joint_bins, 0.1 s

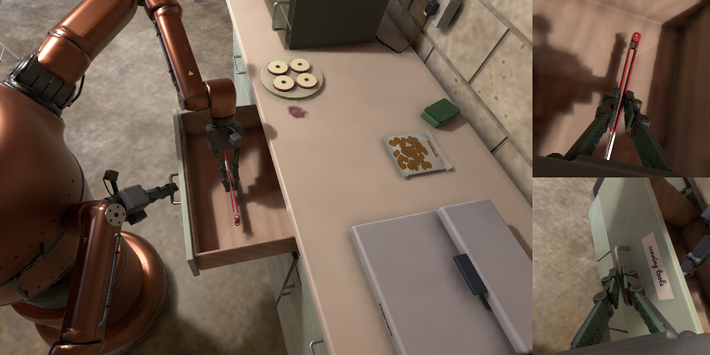R joints 69 15 -73 121 -149 61 -23, 302 276 768, 16 79 -60, 56 43 71, 9. L joints -48 101 35 136 93 -36 -16, 454 371 774, 30 -40 -87, -80 -60 0, 11. Torso joints 252. Camera 714 -62 1586, -18 52 -84, 91 41 6

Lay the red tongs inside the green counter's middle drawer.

128 128 128 128 128 128 128 0 127 133 123 126 125 135 129 12 128
